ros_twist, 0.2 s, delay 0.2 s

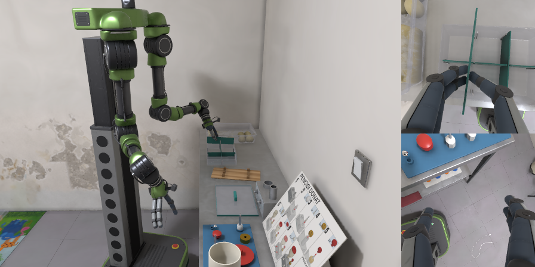R 321 -438 918, 32 -28 -91, -16 -96 24, 126, tips 0 -75 146, 12 74 147, -12 74 147. L 358 466 908, 40 15 -91, 20 -98 -8, 0, tips 0 8 144, 12 -6 146, -12 -6 146. Base. Camera 693 -1421 1672, -21 91 -36, 98 22 -1

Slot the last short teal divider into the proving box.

right_twist: {linear: {x: 0.000, y: 0.000, z: 0.000}, angular: {x: 0.00, y: 0.00, z: 0.00}}
right_gripper: {position: 0.126}
right_thumb: {thumb_x: 0.000, thumb_y: 0.000, thumb_z: 0.000}
right_index: {index_x: 0.000, index_y: 0.000, index_z: 0.000}
right_middle: {middle_x: 0.000, middle_y: 0.000, middle_z: 0.000}
left_twist: {linear: {x: 0.013, y: -0.036, z: -0.017}, angular: {x: 0.08, y: -0.35, z: 0.22}}
left_gripper: {position: 0.000}
left_thumb: {thumb_x: 0.000, thumb_y: 0.000, thumb_z: 0.000}
left_index: {index_x: 0.000, index_y: 0.000, index_z: 0.000}
left_middle: {middle_x: 0.000, middle_y: 0.000, middle_z: 0.000}
cmd_vel: {linear: {x: 0.000, y: 0.000}, angular: {z: 0.00}}
